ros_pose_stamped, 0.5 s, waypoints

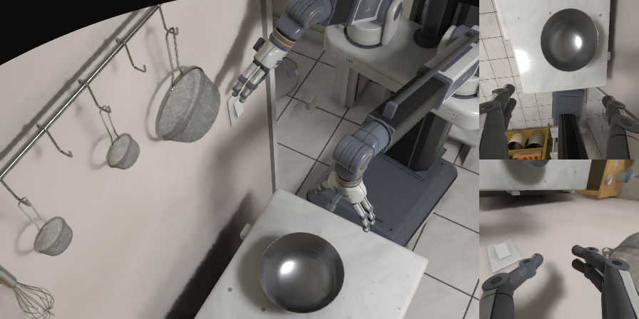R 648 -166 525, 67 -21 -71, 74 21 64, 43, tips 0 -33 145, 12 27 146, -12 27 146. L 684 170 362, 0 0 -100, 0 -100 0, 126, tips 0 75 145, 12 -74 147, -12 -74 147. Camera 1260 458 1603, -36 -40 -85, -65 76 -8
right_pose: {position: {x: 0.6480, y: -0.1660, z: 0.5248}, orientation: {x: 0.609, y: 0.696, z: 0.152, w: 0.350}}
right_gripper: {position: 0.0426}
right_thumb: {thumb_x: 0.0000, thumb_y: -0.0328, thumb_z: 0.1454}
right_index: {index_x: 0.0115, index_y: 0.0269, index_z: 0.1465}
right_middle: {middle_x: -0.0115, middle_y: 0.0269, middle_z: 0.1465}
left_pose: {position: {x: 0.6840, y: 0.1699, z: 0.3617}, orientation: {x: -1.000, y: 0.000, z: 0.001, w: 0.000}}
left_gripper: {position: 0.1261}
left_thumb: {thumb_x: 0.0000, thumb_y: 0.0752, thumb_z: 0.1454}
left_index: {index_x: 0.0115, index_y: -0.0741, index_z: 0.1465}
left_middle: {middle_x: -0.0115, middle_y: -0.0741, middle_z: 0.1465}

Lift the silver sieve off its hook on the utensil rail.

right_pose: {position: {x: 0.6743, y: -0.1615, z: 0.5940}, orientation: {x: 0.707, y: 0.486, z: 0.324, w: 0.399}}
right_gripper: {position: 0.0378}
right_thumb: {thumb_x: 0.0000, thumb_y: -0.0279, thumb_z: 0.1451}
right_index: {index_x: 0.0115, index_y: 0.0272, index_z: 0.1461}
right_middle: {middle_x: -0.0115, middle_y: 0.0272, middle_z: 0.1461}
left_pose: {position: {x: 0.6841, y: 0.1698, z: 0.3618}, orientation: {x: -1.000, y: 0.000, z: 0.001, w: 0.000}}
